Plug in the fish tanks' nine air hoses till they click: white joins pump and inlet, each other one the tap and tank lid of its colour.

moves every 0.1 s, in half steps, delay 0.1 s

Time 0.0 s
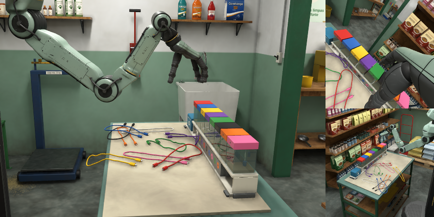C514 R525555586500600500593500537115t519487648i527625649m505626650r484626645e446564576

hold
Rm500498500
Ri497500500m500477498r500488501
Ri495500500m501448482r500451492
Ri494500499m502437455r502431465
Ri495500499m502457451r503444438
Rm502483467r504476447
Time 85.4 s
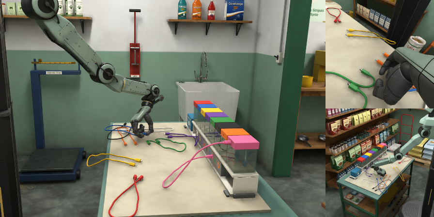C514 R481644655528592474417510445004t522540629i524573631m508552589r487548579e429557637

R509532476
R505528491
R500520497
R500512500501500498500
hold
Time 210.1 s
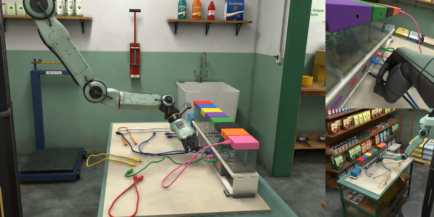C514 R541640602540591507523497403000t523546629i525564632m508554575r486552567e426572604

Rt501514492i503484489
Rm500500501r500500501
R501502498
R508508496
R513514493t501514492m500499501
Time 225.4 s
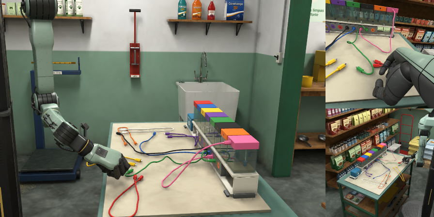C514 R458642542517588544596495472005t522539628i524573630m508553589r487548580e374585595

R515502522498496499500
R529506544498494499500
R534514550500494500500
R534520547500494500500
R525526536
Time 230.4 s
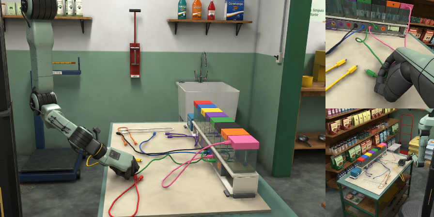C514 R467650555515588545597494478000t523548629i525565631m508554576r486552567e372585595

Rt504526482i505476482m500500501r500499501
Rt502513491i503488491m500499506r500498505
Rt500498498i500502498m500501509r500496509
Rt500492500i499508500m500499511r500499507
Rt500491500i499508500r500499507
Rt499490501i499506501m500499505
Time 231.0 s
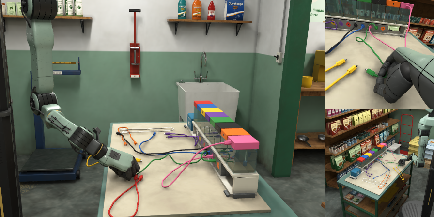C514 R467650555515588545597495478000t523546627i525568630m508553585r487549575e372585595

Rt499492501i500501500m499500504
Rt499494502
hold
hold
Rt498497502m500501500
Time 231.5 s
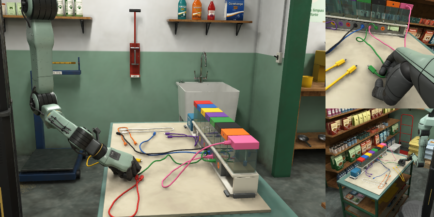C514 R467650555516588545597494477005t523538627i524574630m507552591r487548580e372585595

hold
Rt498497502
Rt498497503
Rm501501500
Rm501500499
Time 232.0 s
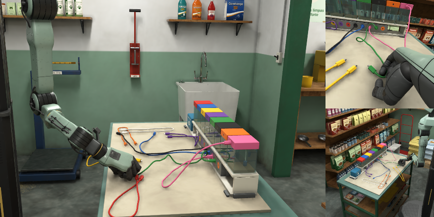C514 R467650555515588545597494477005t523539628i524574630m507552590r487548580e372585595

Rm500500499
Rt498497502
hold
Rt497498502
R504506508500504500500t499502501i500498500
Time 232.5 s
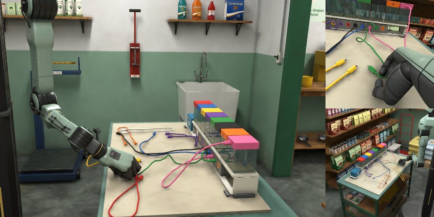C514 R467650555515588545597495477005t523539629i524573630m508553590r487548580e372585595

R515508520500512500500t500504498i501496498m500500499r500500499
R517512524500512500500t502511495i502490495m500500496r500500497
R509514515t503517492i503485492r500500496
R502514507t502512495i502489495m500500496r500500496
Rt499494503i498507504m500500503r500500503
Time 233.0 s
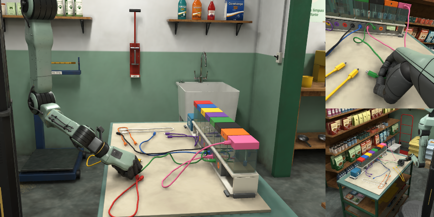C514 R469650558519588543596494471000t523546626i526566627m508552585r487548577e370585597

Rt499493504i498508505m500499505
R500512503502500501500t498492505i497509505m500500506
Rt498492505m500501504
R499512504t497491505m500502502
Rt497490506m500501500
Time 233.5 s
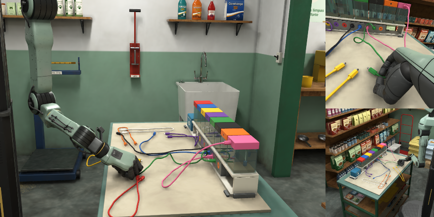C514 R470650558519588543595494471000t523545626i524571630m508552590r487548580e370585597

Rt497490506
Rt497489506m500500499
hold
hold
Rt496489506
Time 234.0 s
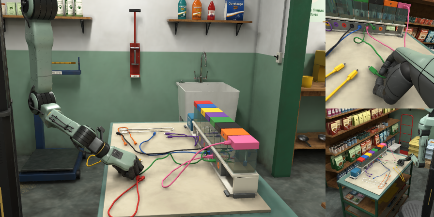C514 R470650557519588543595494471000t523543627i524572631m508552590r487548580e370585597

hold
R495514506t496488506
Rt495488506i499502501
hold
Rt497492503i500499499
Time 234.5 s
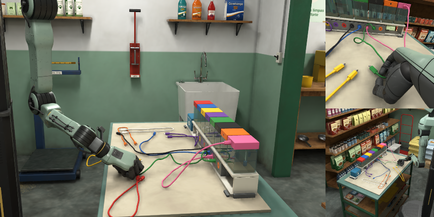C514 R470650557519588543595494471001t523542628i524573632m508552590r487548580e370585597

Rt499500500i501494497m500500498r500500498
Rt500507496i502489494m500499496r500500496
Rt501515493i504482490
R500506503t502522488i505478486m500500496r500500496
Rt502522489m500500496r500500497
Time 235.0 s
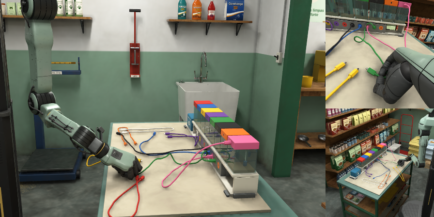C514 R469651558518588543596495471000t524546624i525566628m508552586r487548576e370585597

Rt503522488i505479486m500500496r500500497
Rt503523487i505478485m500500496r500501497
Rm500500496r500501497
Rt503524486i505478484m500500496r500501497
Ri505477484m500501497r500501497
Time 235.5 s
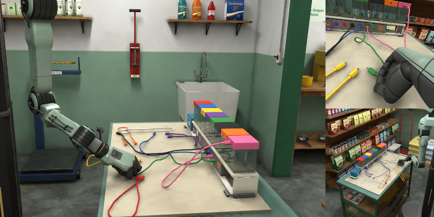C514 R469651558518588544595494471000t524548626i525565629m508552580r487549571e370585597

hold
Rm500502499r500502498
Rt503525485i505477483
Rm500501499
R502500504
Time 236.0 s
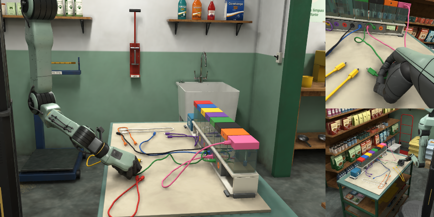C514 R469650558518588544595494471000t524548626i525564629m508554576r487552567e370585597

R502490504i505476482
R502472501
R500456500t503522486i505477484
R497454500t502518489i504480487m500500499r500500499
R500460500t501515492i503484490m500501498r500501499
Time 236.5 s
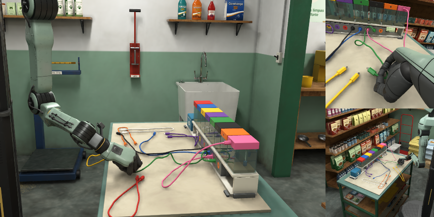C514 R470645558518588543595495471000t524548627i525565631m508554575r487552567e369585598

R500478500t501513493i503486491m500500499
R500494500t501512494i503487492
Rm500500501r500499501
Rm500500501
hold
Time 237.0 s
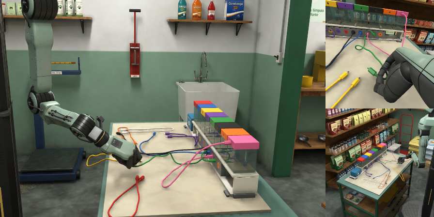C514 R470639558518588544596495471000t524548628i525565631m508555575r487552567e368585598

hold
hold
hold
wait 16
R507488503500500503500
R518476507502502507500
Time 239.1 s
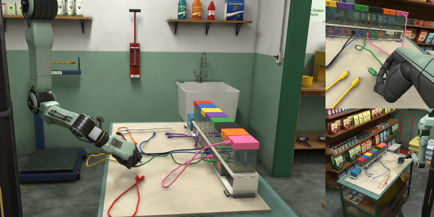C514 R470639558518588544596495471000t524548628i525565631m508554575r487552567e368585598

R543468517504504514500
R570462528505506522500t502516491i504483489m500500501
R583460533501512524500t502519488i504480486
R588458534497520523500t503522486i505478484
R588458537495526519500t503525483i506475481
